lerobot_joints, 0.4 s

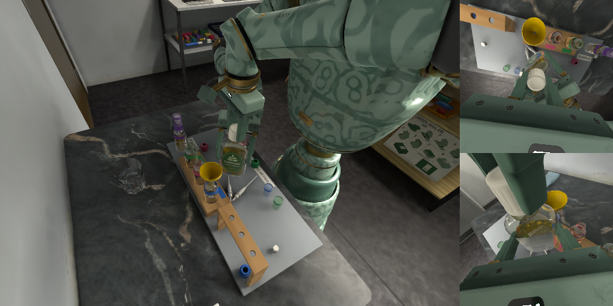R joints 45 32 -72 122 31 -57 50, 425 32 151, 51 67 -53, 80 -61 -1, 72. L joints 120 15 -115 104 131 -80 104, 425 32 246, -1 0 -100, 1 -100 0, 33. Torso joints 322. Base. Camera 645 369 607, -35 -57 -74, -88 47 6
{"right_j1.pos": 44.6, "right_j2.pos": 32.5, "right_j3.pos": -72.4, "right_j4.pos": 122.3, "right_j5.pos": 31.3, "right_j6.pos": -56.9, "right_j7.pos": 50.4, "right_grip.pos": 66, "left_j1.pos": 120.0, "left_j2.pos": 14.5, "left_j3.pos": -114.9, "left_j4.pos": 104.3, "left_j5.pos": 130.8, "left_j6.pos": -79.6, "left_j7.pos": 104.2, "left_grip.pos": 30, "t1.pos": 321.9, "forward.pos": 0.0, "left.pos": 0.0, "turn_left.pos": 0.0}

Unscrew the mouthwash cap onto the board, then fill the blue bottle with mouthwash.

{"right_j1.pos": 44.6, "right_j2.pos": 32.4, "right_j3.pos": -72.5, "right_j4.pos": 122.3, "right_j5.pos": 31.5, "right_j6.pos": -57.0, "right_j7.pos": 50.3, "right_grip.pos": 58, "left_j1.pos": 124.8, "left_j2.pos": 12.4, "left_j3.pos": -120.0, "left_j4.pos": 104.7, "left_j5.pos": 132.7, "left_j6.pos": -73.1, "left_j7.pos": 128.3, "left_grip.pos": 22, "t1.pos": 321.9, "forward.pos": 0.0, "left.pos": 0.0, "turn_left.pos": 0.0}
